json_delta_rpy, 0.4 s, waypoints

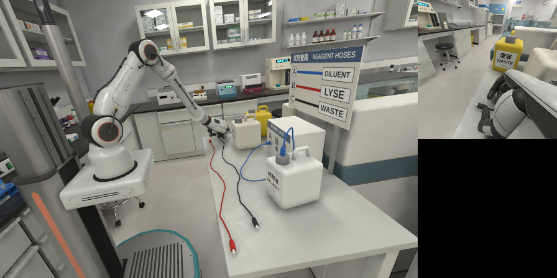R 589 459 19, 3 50 -87, 100 -7 -1, 14, tips 24 42 155, 25 91 156, 9 62 105, -14 57 94, -30 56 85. Base. Camera 370 -725 495, 11 92 -38, 98 -17 -11

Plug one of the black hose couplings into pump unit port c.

{"arm": {"position": {"x": 0.5, "y": 10.3, "z": -16.0}, "rotation": {"roll": 0.0, "pitch": 0.1, "yaw": 0.5}, "thumb": {"thumb_x": 0.1, "thumb_y": 0.1, "thumb_z": 0.0}, "index": {"index_x": -0.1, "index_y": -0.2, "index_z": -0.1}, "middle": {"middle_x": -0.2, "middle_y": 0.6, "middle_z": -0.3}, "ring": {"ring_x": -0.1, "ring_y": 0.1, "ring_z": -0.2}, "little": {"little_x": 0.4, "little_y": 0.0, "little_z": 0.2}}, "base": {"forward": -0.1, "left": 0.0, "turn_left": 0.0}}
